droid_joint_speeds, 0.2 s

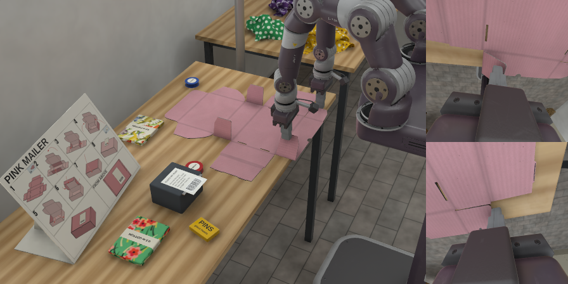R joints 3 49 27 106 6 -2 -9, 370 -204 12, 0 0 -100, 1 -100 0, 0. L joints -12 25 52 93 38 12 -25, 368 96 67, 0 -13 -99, 1 -99 13, 0. Torso joints 777. Base. Camera -181 1364 1076, 44 -67 -60, -85 -52 -5

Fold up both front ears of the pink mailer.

[-0.01, 0.00, 0.00, 0.01, 0.01, -0.01, 0.00, 1.00, -0.35, 0.87, -1.06, 0.53, -0.79, -0.41, 1.11, 1.00, 0.001, 0.000, 0.000, 0.00]
